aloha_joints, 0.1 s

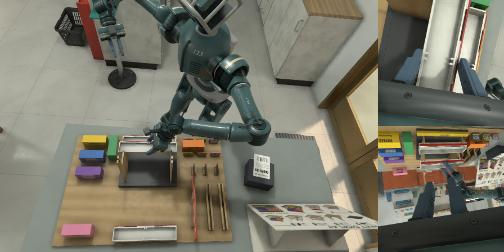R joints 134 72 -114 118 -40 57 140, 395 -167 325, 17 77 -62, -98 22 0, 22. L joints 108 65 -111 115 -93 52 17, 492 225 147, 41 -31 -85, -58 -81 1, 57. Torso joints 429. Base. Camera 721 672 1086, -39 -38 -84, -79 61 9
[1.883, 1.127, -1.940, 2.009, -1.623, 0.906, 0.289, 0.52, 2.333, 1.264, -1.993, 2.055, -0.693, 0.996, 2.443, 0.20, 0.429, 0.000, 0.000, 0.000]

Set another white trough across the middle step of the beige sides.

[1.873, 1.127, -1.943, 2.010, -1.634, 0.896, 0.291, 0.43, 2.334, 1.264, -1.993, 2.056, -0.693, 0.996, 2.444, 0.20, 0.429, 0.000, 0.000, 0.000]
